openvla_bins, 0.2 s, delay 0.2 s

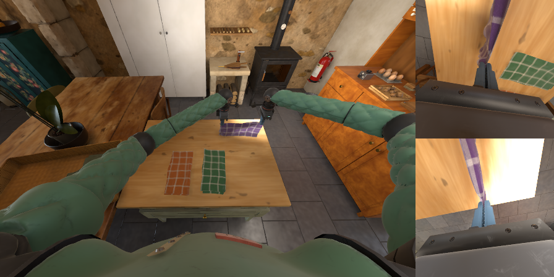R 362 -108 960, 1 63 77, -2 -77 63, 2. L 97 -103 957, 0 63 78, 2 78 -63, 2. Base. Head 0 50. Camera 1608, 0 -64 -77

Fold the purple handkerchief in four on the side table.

133 147 111 128 139 142 0 138 133 122 128 139 142 0 128 128 128 128 128
